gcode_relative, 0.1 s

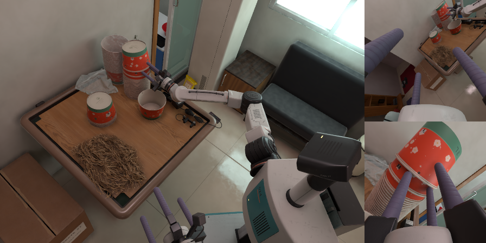R 538 -863 247, 72 -67 15, -11 10 99, 58. L 533 34 566, 32 -91 -25, -90 -22 -38, 116. Camera 596 276 1278, -17 -58 -79, -99 10 14

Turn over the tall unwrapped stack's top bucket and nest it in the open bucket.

T1 G91 G1 X-0.7 Y1.1 Z0.5 A-0.1 B-0.1 C0.0 S57.9
